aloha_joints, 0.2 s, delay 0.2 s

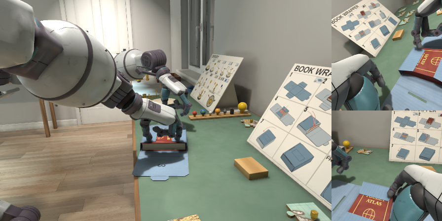R joints 148 36 -121 119 -131 45 -60, 733 30 852, 3 47 -88, 100 -8 -1, 41, tips 23 13 154, 22 105 154, 8 43 95. L joints 107 58 -65 106 78 -61 9, 786 223 861, 2 -5 -100, -80 60 -4, 27, tips 24 -25 133, 25 -91 135, 8 -54 93. Torso joints 271. Base. Camera 749 -667 1145, 0 96 -28, 100 -1 -3
[1.872, 1.016, -1.138, 1.847, 1.368, -1.068, 0.161, 0.23, 0.024, -0.025, 0.133, 0.025, -0.091, 0.135, 0.008, -0.054, 0.093, 2.586, 0.635, -2.109, 2.082, -2.291, 0.789, -1.053, 0.34, 0.023, 0.013, 0.154, 0.022, 0.105, 0.154, 0.008, 0.043, 0.095, 0.271, 0.000, 0.000, 0.000]

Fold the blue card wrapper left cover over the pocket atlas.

[1.873, 1.065, -1.192, 1.986, 0.928, -1.206, 0.700, 0.23, 0.024, -0.025, 0.133, 0.024, -0.091, 0.136, 0.008, -0.054, 0.094, 2.577, 0.631, -2.114, 2.076, -2.294, 0.787, -1.054, 0.34, 0.019, 0.013, 0.153, 0.021, 0.106, 0.154, 0.008, 0.043, 0.095, 0.270, 0.000, 0.000, 0.000]
